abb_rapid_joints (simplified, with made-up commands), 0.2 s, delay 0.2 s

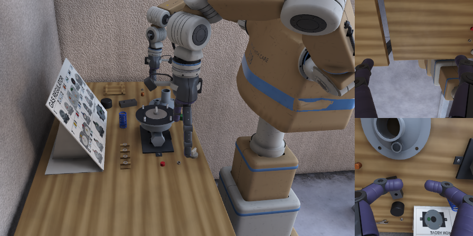R joints 104 55 -119 97 -68 3 41, 397 -407 126, 6 1 -100, 0 100 1, 30, tips 0 -24 130, 0 23 131. L joints 137 31 -127 99 -75 36 -120, 398 293 321, 0 0 -100, 0 -100 0, 126, tips 0 75 146, 0 -74 147. Torso joints 551. Base. Camera 531 902 714, -17 -85 -49, -98 16 5
T_ROB_R: MoveAbsJ [104.2,55.1,-119.3,97.5,-67.8,3.3,41.3], v10, fine, tool0;
T_ROB_R: g_MoveTo 30.3;
T_ROB_R: Set_thumb [0.0,-23.7,129.9];
T_ROB_R: Set_index [0.0,23.1,130.5];
T_ROB_L: MoveAbsJ [136.8,31.2,-126.8,99.2,-74.7,36.1,-119.9], v10, fine, tool0;
T_ROB_L: g_MoveTo 126.1;
T_ROB_L: Set_thumb [0.0,74.6,146.0];
T_ROB_L: Set_index [0.0,-74.0,146.6];
Set_torso [550.7];
Set_base [0.0,0.0,0.0];

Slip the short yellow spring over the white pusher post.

T_ROB_R: MoveAbsJ [102.2,68.3,-120.8,90.4,-66.5,-1.2,59.3], v400, fine, tool0;
T_ROB_R: g_MoveTo 30.6;
T_ROB_R: Set_index [0.0,23.0,130.6];
T_ROB_L: MoveAbsJ [136.9,31.1,-126.8,99.0,-74.8,36.2,-120.0], v10, fine, tool0;
Set_torso [549.5];
